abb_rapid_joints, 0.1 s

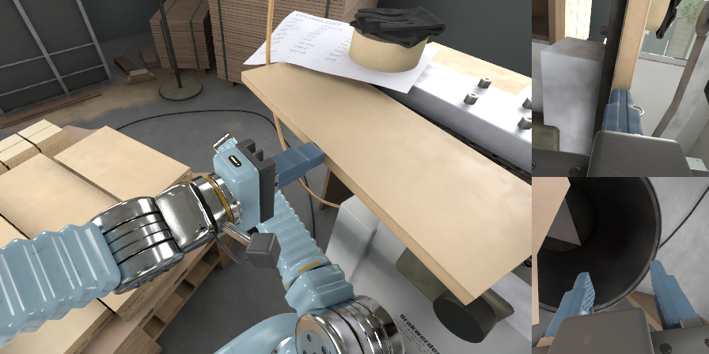R joints 10 86 -27 26 -20 45 -40, 753 -431 71, 28 -40 -87, 59 -64 49, 60. L joints -23 11 40 128 132 31 -64, 232 -247 622, 1 -100 0, 0 0 100, 0. Torso joints 255. Camera 39 -46 871, 57 -39 -73, -57 -82 0
T_ROB_R: MoveAbsJ [10.1,86.1,-26.7,25.9,-19.6,44.9,-39.8], vmax, fine, tool0;
T_ROB_R: g_MoveTo 59.7;
T_ROB_L: MoveAbsJ [-23.0,11.4,40.1,128.1,132.3,30.5,-64.0], vmax, fine, tool0;
T_ROB_L: g_MoveTo 0.0;
Set_torso [255.0];

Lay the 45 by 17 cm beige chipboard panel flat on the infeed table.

T_ROB_R: MoveAbsJ [10.1,86.1,-26.7,25.8,-19.6,45.0,-39.8], vmax, fine, tool0;
T_ROB_L: MoveAbsJ [-25.7,14.8,39.5,125.6,134.8,29.2,-67.4], vmax, fine, tool0;
T_ROB_L: g_MoveTo 0.4;
